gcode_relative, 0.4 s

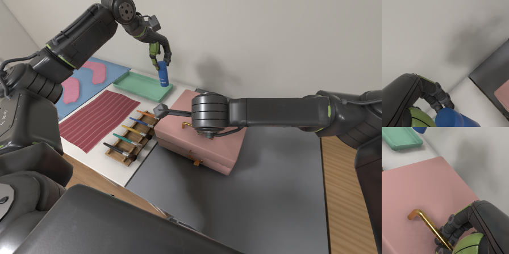R 380 94 142, 0 0 -100, 98 21 0, 0, tips 16 42 123, 23 55 124, 6 52 123, -10 40 62, -21 39 56. L 577 320 234, -2 -1 -100, -97 25 1, 29, tips 15 -23 124, 25 -66 125, 6 -67 125, -10 -43 56, -22 -42 51. Base. Head 19 52. Camera 94 28 532, 58 21 -79, 33 -94 0

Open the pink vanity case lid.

T1 G91 G1 X15.0 Y-1.5 Z28.7
T1 M100 (ring) 0.1 0.0 -3.2
T1 M100 (little) 0.3 0.3 -1.5
T2 G91 G1 X0.0 Y0.0 Z0.0 A0.0 B0.0 C0.0 S14.5
